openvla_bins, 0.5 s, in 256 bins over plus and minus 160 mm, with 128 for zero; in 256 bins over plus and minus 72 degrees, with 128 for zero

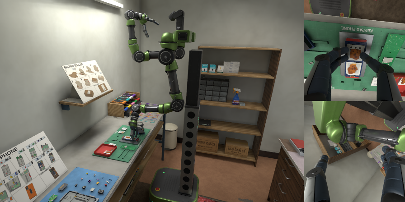R 6 -633 1698, 65 61 46, -63 77 -11, 126, tips 0 -75 146, 12 74 147, -12 74 147. L -151 300 1600, -2 95 31, -29 30 -91, 26, tips 0 22 146, 12 -21 147, -12 -21 147. Base. Camera 1694, 2 -95 -31

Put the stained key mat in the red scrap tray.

128 128 128 128 128 128 255 128 128 128 128 128 128 128 128 128 128 122 126 128 128 128 23 128 125 126 128 130 126 128 130 127 128 128 128
